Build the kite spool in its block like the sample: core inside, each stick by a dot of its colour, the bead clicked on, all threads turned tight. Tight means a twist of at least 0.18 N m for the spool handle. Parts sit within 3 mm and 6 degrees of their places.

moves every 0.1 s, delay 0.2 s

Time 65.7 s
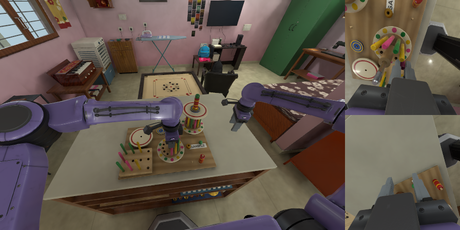C544 R586625353500600500480500402048e621550279 L502621321500600500513500401021e425552291

L500491500
L499476500500501500500e498492496
L491466500500503500500e491488492
L478467501500506500500e480491489
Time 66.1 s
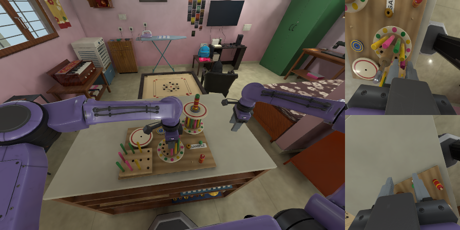C544 R586625353500600500480500402048e621550279 L502619322500600500513500401021e424552291

L461479503500510500500e467498487
L447493505500513500500e456508485
L438505506500515500500e451517484
L436513507500515501500e452521482
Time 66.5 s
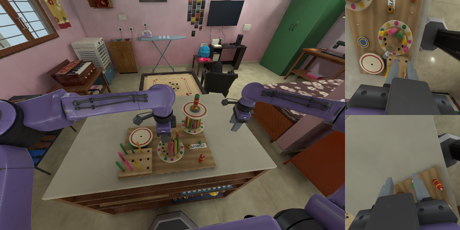C544 R586625353499600500480500402048e621550280 L493609322500600500505500400021e418548288

L437519508499515501500e455525481
L439523509500515501500e459527480
L442528511500515500500
L444532513500515500500
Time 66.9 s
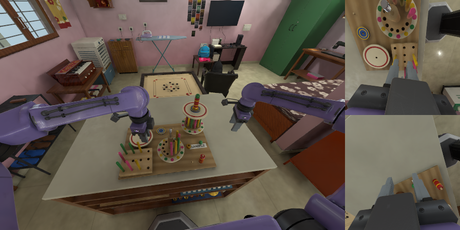C544 R586625353500600500480500402048e621550279 L471613325500600500487500401021e402555281

L450537515500515501500
L459541516500514501500
L472542513500511501500e490529495
Re501503500 L486539508
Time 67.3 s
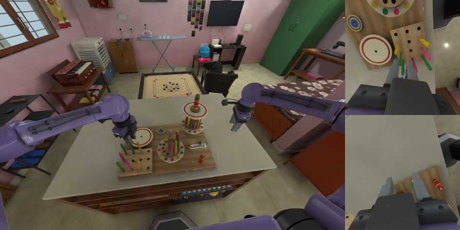C544 R586626353500600500480500402048e621550279 L452625329500600500469500405021e390566274

L495529503
L500516500
hold
hold
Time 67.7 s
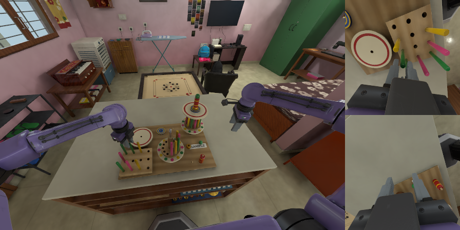C544 R586625353500600500480500402048e621551279 L447638332500600500462500408021e387574273

hold
hold
L500500500500500500479
hold
hold
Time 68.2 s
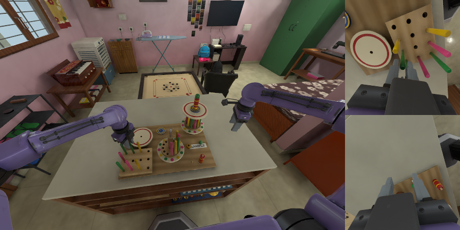C544 R586625353500600500480500402048e621551279 L447638332500600500462500408021e387575273

hold
L500490500
L500472501
L505456505
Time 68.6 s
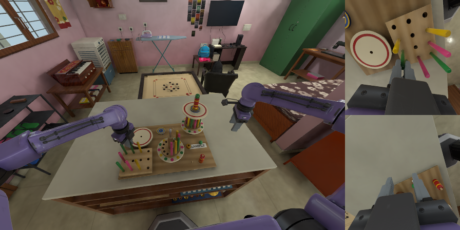C544 R586625353500600500480500402048e621551279 L447638332500600500462500408011e387575273

L513449511
L525455519
L536464528e534483528
L546476532
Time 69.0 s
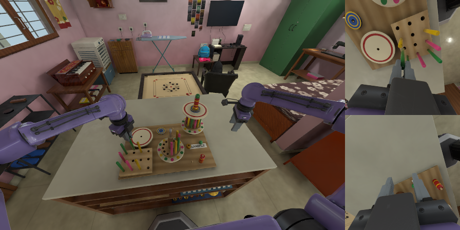C544 R586625353500600500480500402048e622551280 L449624334500600500462500408011e389568274

L553484531
L557489525
L561490517e551494525
L563491507e549495520
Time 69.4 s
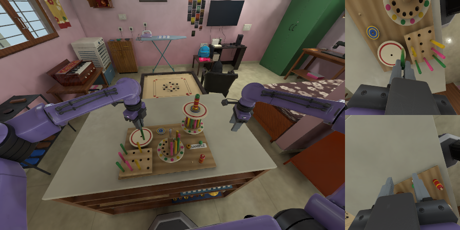C544 R586626353500600500480500402048e621551279 L465615344499600499462499408011e403563285

L564493497e546497516
L561497490
L557500485
L548505485
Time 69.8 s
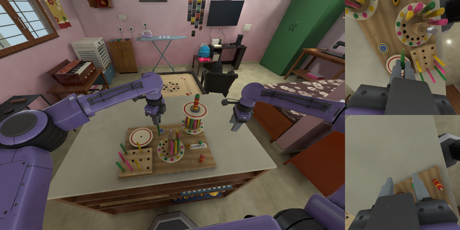C544 R586625353500600500480500402048e621551279 L487612347499600500462499408011e421560293

L535509487
L520510492
L509506496
hold
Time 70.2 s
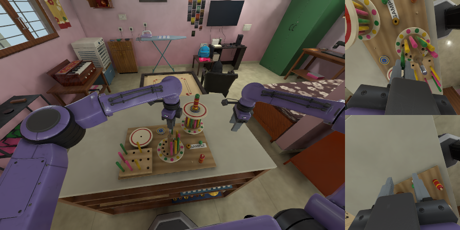C544 R586625353500600500480500402048e621551279 L503614342499600500462500408011e433559295

L500500500
hold
L500500500
L500501500
L500504500
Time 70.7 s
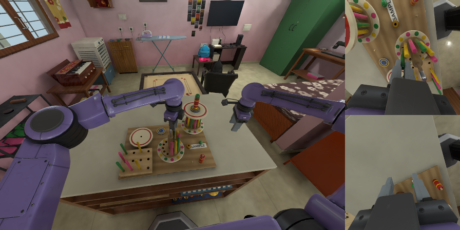C544 R586625353500600500480500402048e621551279 L504615342500600500462500408011e434559296

L500506500e499508502
L500507500e499507502
L500508500
L499511500
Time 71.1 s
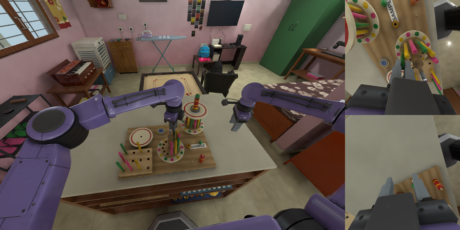C544 R586625353500600500480500402048e621551279 L504617342500600500462500408011e434560296

L500511500
L500507500
L500502500
hold
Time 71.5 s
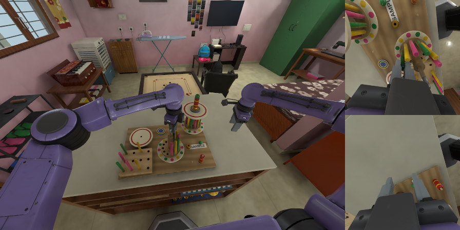C544 R586626353500600500480500402048e621551279 L504620342500600500462500408011e434562296

hold
L500500500500500500510
hold
hold
hold
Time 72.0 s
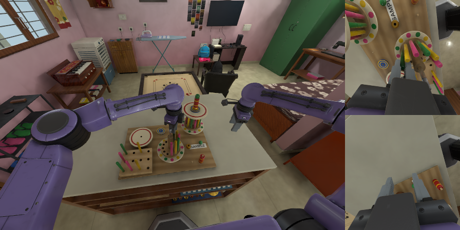C544 R586626353500600500480500402048e621551279 L504621342500600500462500408021e434563297

L499491500
L499476500
L493467500500499500500
L483471499500497500500e487486494
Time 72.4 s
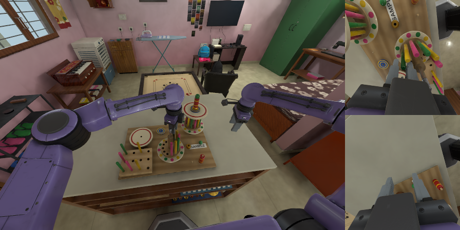C544 R586626353500600500480500402048e621551279 L504620342500600500462500408021e434562296

L469485495500492500500e471492492
L455499489500486500500e456496489
L446509481500482500500e446496483
L444514473500480500500e442497478
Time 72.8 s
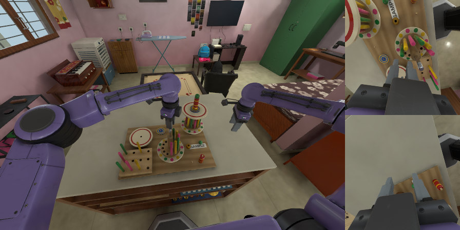C544 R586626353499600500480500402048e621551280 L499610342500600500465500406021e429557295

L446515466500479500500e443497473
L448516462499479500500e446499470
L450516460499480500500e449500466
L451517459499481500500e452502463
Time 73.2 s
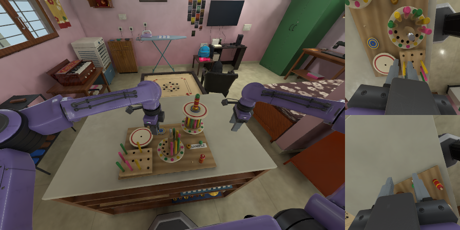C544 R586625353500600500480500402048e622551279 L481614333500600501487501401021e411556287

L453519458499485500500e455506461
L454521459499491501500e457512460
L458527463e463519463
L464535471499499501500
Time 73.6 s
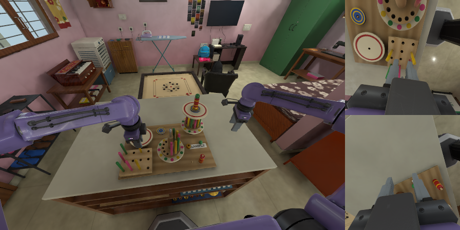C544 R586625353500600500480500402048e621551279 L464620319501600501510501401021e393556274

L475539481
L486538490
L495528497
L499516499
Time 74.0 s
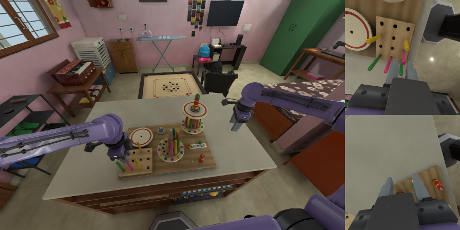C544 R586625353500600500480500402048e622551280 L451631309500600501513501401021e382563263

hold
hold
hold
hold
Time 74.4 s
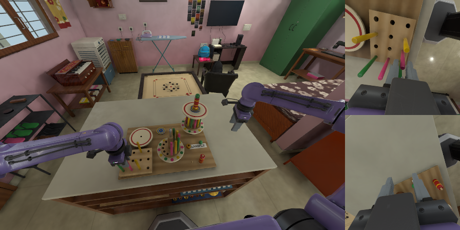C544 R586625353500600500480500402048e621551279 L450638307500600500513500401021e381566262

L500500501500500500479
hold
hold
hold
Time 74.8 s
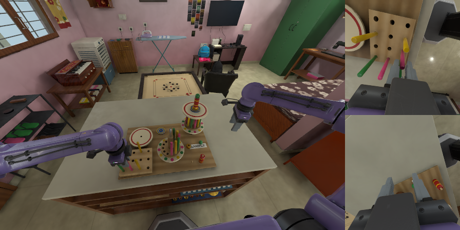C544 R586625353500600500480500402048e621551279 L450638307500600500513500401011e381566263

L500490500
L501473500e499491496
L505458504e503484499
L512452509
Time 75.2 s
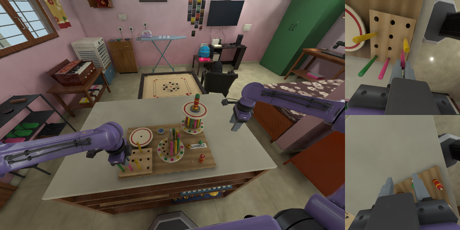C544 R586625353500600500480500402048e621551279 L450637308500600500513500401011e381566263

L522456518
L533464528
L541473535
L545481539e543486539
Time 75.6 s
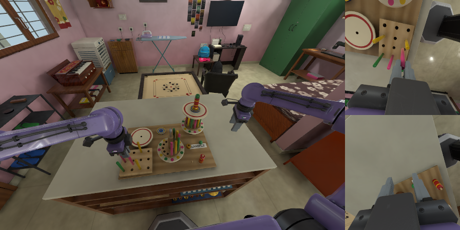C544 R586625353500600500480500402048e622551280 L454621312500600500513500401011e384559264

L547485539e545492538
L547489539e547496535
L549490538e550496532
L550492536e552499529
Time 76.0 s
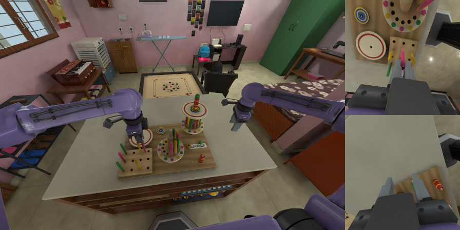C544 R586625353500600500480500402048e621551279 L470614325499600499513499401011e398553277

L551495533
L551500529
L544507521
L533513513
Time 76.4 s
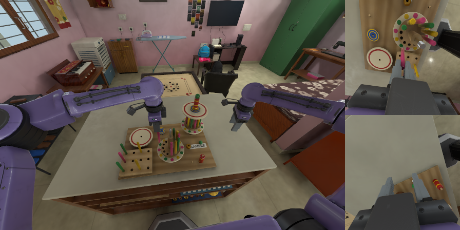C544 R586625353500600500480500402048e621551279 L487611337499600499513499401011e417552288

L519514507
L508510503
hold
hold
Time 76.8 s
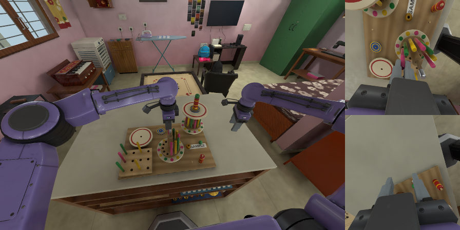C544 R586626353500600500480500402048e621551279 L498615342499600500513500401011e430554293

hold
hold
L500502500e498505501
L499505499
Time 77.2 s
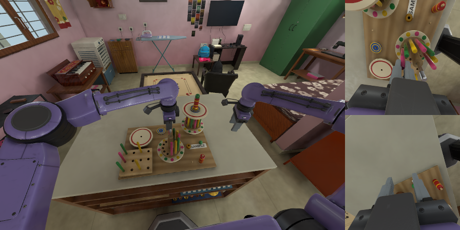C544 R586625353500600500480500402048e621551279 L499615342500600500513500401011e431554294

L499507499
L499507500
L500510500
L501512500
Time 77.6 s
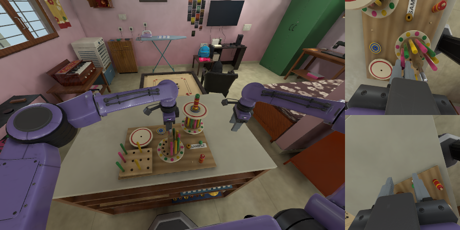C544 R586625353500600500480500402048e621551279 L499617342500600500513500401011e430556294

hold
L500504500
hold
hold
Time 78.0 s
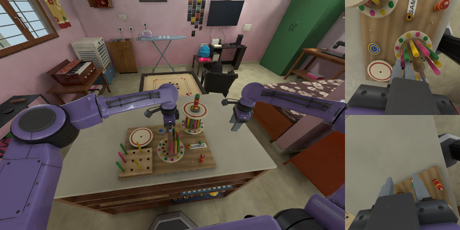C544 R586625353500600500480500402048e621551279 L499620342500600500513500401011e430557294

L500500499500500500510
hold
hold
hold
L499492500
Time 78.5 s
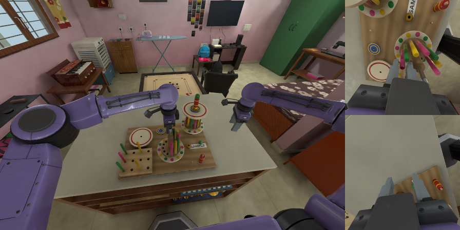C544 R586625353500600500480500402048e621551279 L499620342500600500513500401021e430557294

L498477500
L490467498
L478466494e479485490
L462477490500495500500e465489487
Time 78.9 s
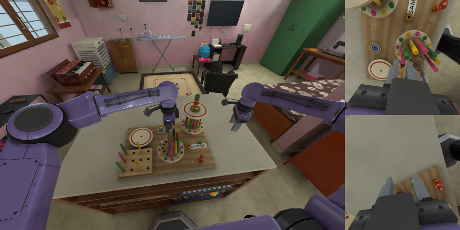C544 R586625353500600500480500402048e621551279 L498616342500600500513500401021e430556294

L449492487500488499500e454493483
L442508486499482500500e449497479
L441521485499480500500e450503478
L444531486499479500500e454509479
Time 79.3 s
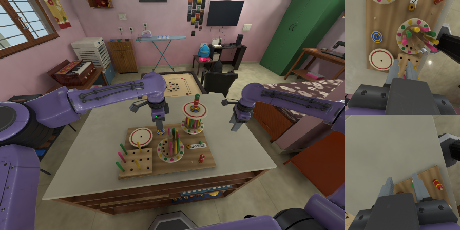C544 R586626353499600500480500402048e621551279 L485609339500600501521501402021e420551289

L448538487499479500500e458513479
L454543490499479500500e466516483
L462548493500480500500e474517487
L473547496500483501500e483519494
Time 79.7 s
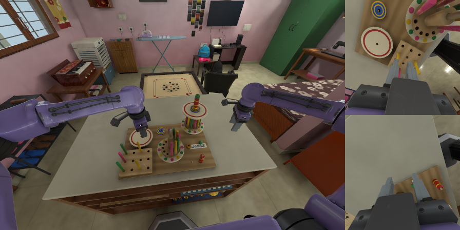C544 R586626353500600500480500402048e621551279 L466620334501600500545500411021e403553282

L486542498500489501500
L495530499
L500516500500499500500
hold
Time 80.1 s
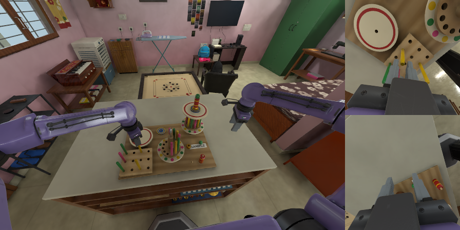C544 R586625353500600500480500402048e622551279 L457636332500600500561500421021e396560279

L500500499
hold
hold
L500500500500500500479
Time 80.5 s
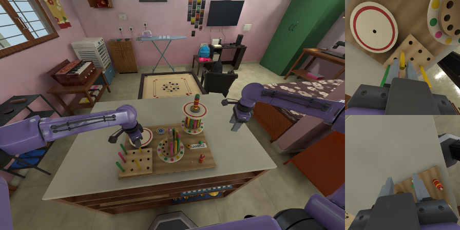C544 R586626353500600500480500402048e621551279 L457638332500600500561500421021e396561279

hold
hold
hold
L500491500
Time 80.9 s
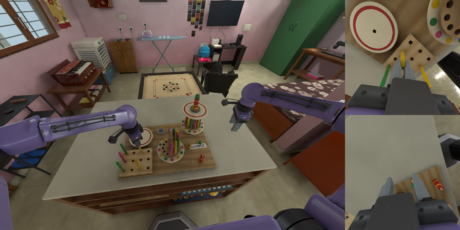C544 R586626353500600500480500402048e621551279 L457638332500600500561500421011e396561279

L500474500
L505459502
L514452504e510480500
L527456506
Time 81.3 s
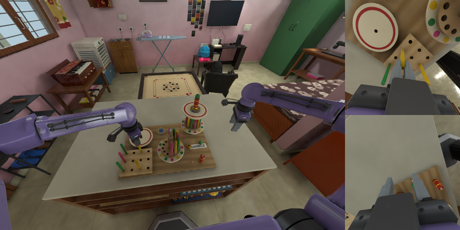C544 R586626353500600500480500402048e621551279 L457634332500600500561500421011e396560278

L540463508
L550472510
L555479510e544487521
L557486509e545493520
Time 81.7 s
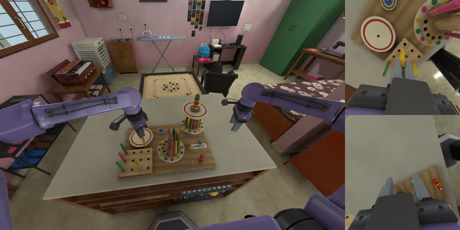C544 R586625353500600500480500402048e622551279 L467619335500600500561500421011e402552280

L555490508e545498519
L547497508
L535504507
L521508506
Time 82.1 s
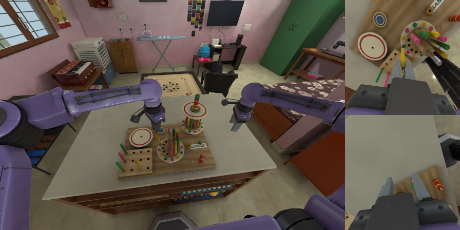C544 R586625353500600500480500402048e621551279 L486613338500600500561500421011e418548287

L510506503
hold
hold
hold
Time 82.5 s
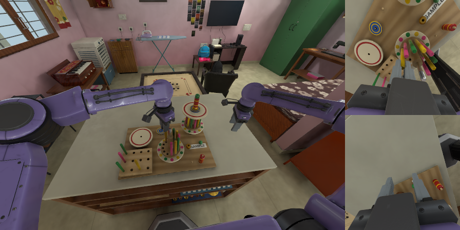C544 R586625353500600500480500402048e621551279 L494615340500600500561500421011e426549291

hold
L499503500
L499505500
L499507500
L500507500
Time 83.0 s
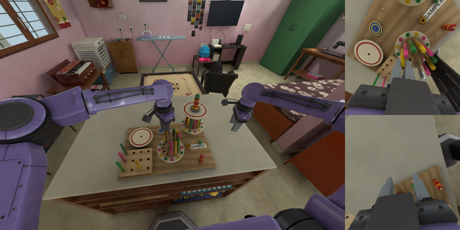C544 R586625353500600500480500402048e621551279 L494615340500600500561500421011e427550291

L500510499
L500512499
L499510500
hold
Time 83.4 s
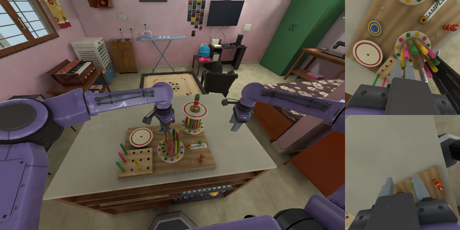C544 R586625353500600500480500402048e621551279 L494618340500600500561500421011e427551291

hold
hold
hold
hold
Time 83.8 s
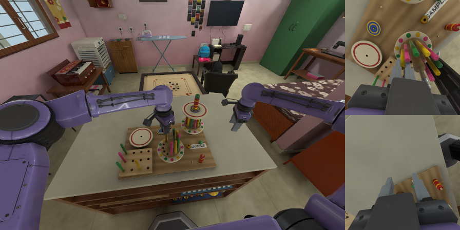C544 R586625353500600500480500402048e621551279 L494621340500600500561500421011e426551292

L500500500500500500510
hold
hold
hold
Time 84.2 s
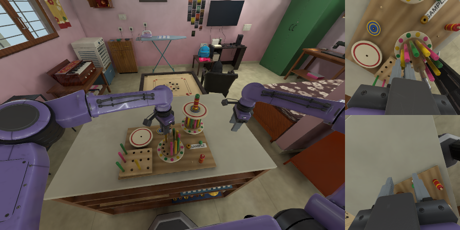C544 R586625353500600500480500402048e621551279 L494621340500600500561500421021e426551292

L500492499
L499478499e499493497
L493467495e492487492
L483466488500499500500e482484487
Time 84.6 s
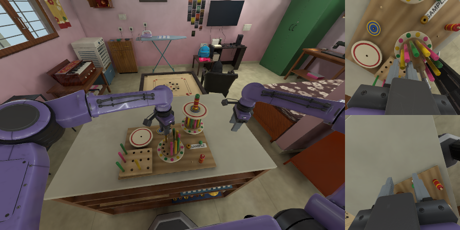C544 R586625353500600500480500402048e621551279 L494620340500600500561500421021e426551291

L469474480500496500500e469483481
L456484475500491500500e458485476
L447494474499488500500e452490472
L443501475499486500500e451495469
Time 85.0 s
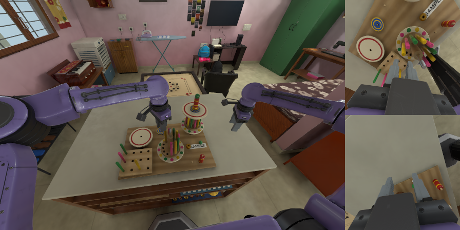C544 R586625353499600500480500402048e621551279 L489609336500600500562500422021e421546287

L442508479499485500500e453502469
L441513484499485501500e455507469
L441518489499485501500e460512472
L442523495499485501500e464515474
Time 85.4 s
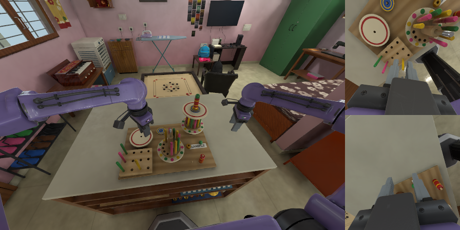C544 R586625353500600500480500402048e622551279 L471608328501600501574500432021e404544277

L445529501500485500500e470519479
L449535506500485500500e476521484
L457541510500486501500e483522492
L467546512499488501500e490522500
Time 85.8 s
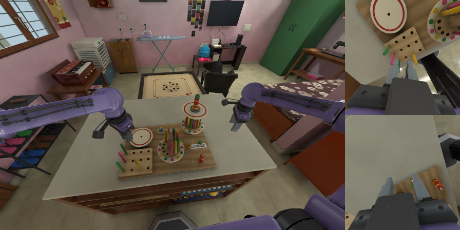C544 R586625353500600500480500402048e621551279 L450616325501600500585500447021e390549267

L479545510500491501500
L490540506
L497528502
L500515500
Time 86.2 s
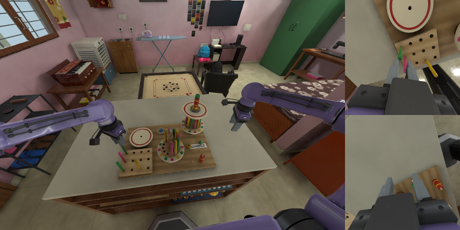C544 R586625353500600500480500402048e622551279 L438631329500600499592500461021e386556266

hold
hold
hold
hold
